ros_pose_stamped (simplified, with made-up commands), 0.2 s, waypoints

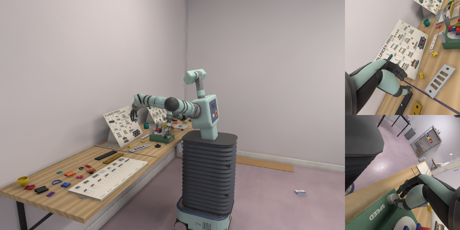R 325 78 82, 11 3 -99, -25 97 0, 12, tips 13 26 105, 20 51 105, 5 50 106. L 465 388 251, 0 0 -100, -88 48 0, 23, tips 12 -22 105, 20 -57 105, 6 -57 105. Base. Camera -449 1860 687, 37 -90 -22, -92 -38 1
right_pose: {position: {x: 0.3249, y: 0.0784, z: 0.0824}, orientation: {x: -0.128, y: 0.990, z: 0.009, w: 0.057}}
right_gripper: {position: 0.0120}
right_thumb: {thumb_x: 0.0131, thumb_y: 0.0259, thumb_z: 0.1047}
right_index: {index_x: 0.0203, index_y: 0.0512, index_z: 0.1054}
right_middle: {middle_x: 0.0053, middle_y: 0.0498, middle_z: 0.1057}
left_pose: {position: {x: 0.4651, y: 0.3879, z: 0.2513}, orientation: {x: -0.511, y: 0.859, z: -0.002, w: 0.002}}
left_gripper: {position: 0.0227}
left_thumb: {thumb_x: 0.0121, thumb_y: -0.0217, thumb_z: 0.1048}
left_index: {index_x: 0.0197, index_y: -0.0569, index_z: 0.1049}
left_middle: {middle_x: 0.0057, middle_y: -0.0571, middle_z: 0.1051}
base: {forward: 0.0000, left: 0.0000, turn_left: 0.000}

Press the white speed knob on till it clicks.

right_pose: {position: {x: 0.3250, y: 0.0784, z: 0.0823}, orientation: {x: -0.128, y: 0.990, z: 0.009, w: 0.057}}
right_gripper: {position: 0.0028}
right_thumb: {thumb_x: 0.0131, thumb_y: 0.0310, thumb_z: 0.1047}
right_index: {index_x: 0.0203, index_y: 0.0463, index_z: 0.1054}
right_middle: {middle_x: 0.0053, middle_y: 0.0439, middle_z: 0.1057}
left_pose: {position: {x: 0.4652, y: 0.3878, z: 0.2512}, orientation: {x: -0.511, y: 0.859, z: -0.002, w: 0.001}}
left_gripper: {position: 0.0226}
left_thumb: {thumb_x: 0.0122, thumb_y: -0.0215, thumb_z: 0.1048}
left_middle: {middle_x: 0.0057, middle_y: -0.0570, middle_z: 0.1051}
base: {forward: 0.0000, left: -0.0002, turn_left: 0.000}
